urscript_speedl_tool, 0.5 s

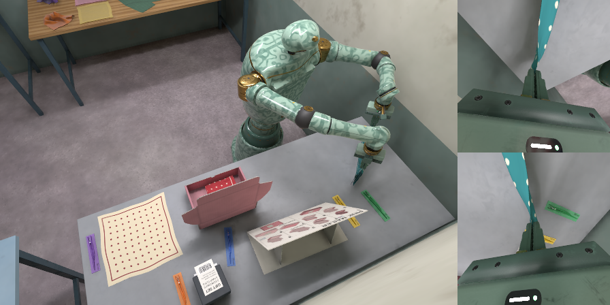R 629 1060 627, 13 99 -6, 88 -15 -45, 2. L 748 1060 875, 13 99 -7, -87 15 46, 2. Base. Camera 2039, 1 84 55, 100 -1 0

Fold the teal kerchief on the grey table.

speedl(in_tool([-0.001, -0.035, 0.037, -0.02, 0.01, -0.05]), a=5) # right
rq_move(253) # right
speedl(in_tool([0.003, 0.039, 0.038, 0.01, -0.01, -0.05]), a=5) # left
rq_move(255) # left
set_base([0.000, 0.000, 0.000])
